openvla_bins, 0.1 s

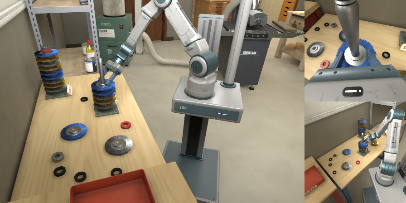R -276 -119 1221, -57 82 -12, -69 -38 62, 70. Base. Camera 730, 1 -85 -52

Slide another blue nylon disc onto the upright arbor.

142 124 126 128 127 128 162 128 128 128
